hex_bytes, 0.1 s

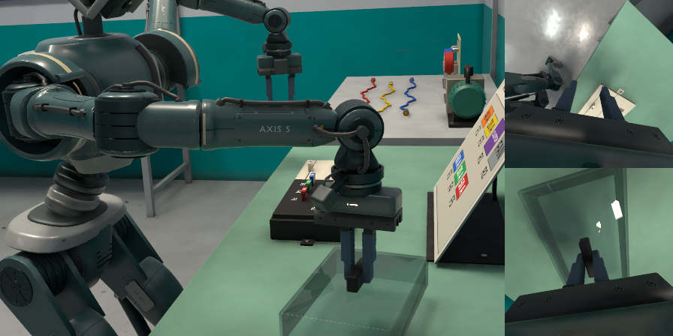R 125 403 878, 0 100 0, -91 0 42, 15. L 56 317 1768, 0 100 0, 100 0 9, 44. Base. Camera 486, -2 27 96, 100 6 0

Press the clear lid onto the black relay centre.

7928937388017FE7E4FFE8008008008008008009A9800800800
